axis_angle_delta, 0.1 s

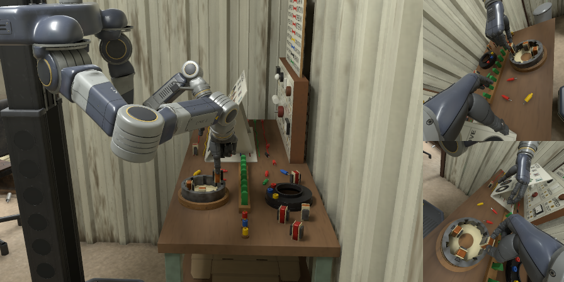R 430 -35 101, 0 0 -100, -1 100 0, 7, tips 15 31 124, 15 61 125, 6 45 63, -10 42 56, -22 42 51. L 398 185 121, 0 0 -100, -71 71 -1, 96, tips 15 12 123, 21 -106 124, 4 -106 125, -13 -107 122, -28 -104 102. Base. Camera 489 -1177 583, -6 94 -33, 100 6 -1

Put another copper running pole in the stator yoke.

right position: 0.0 0.0 -0.3; rotation: 0.02 1.00 0.00 0.6; gripper: 0.0; thumb: 0.2 1.5 -0.4; index: 0.2 -1.4 -0.5; middle: 0.0 -0.1 0.0; ring: 0.0 0.0 0.0; little: 0.0 0.0 0.0
left position: 0.0 0.0 0.0
base: 0.0 0.0 0.0
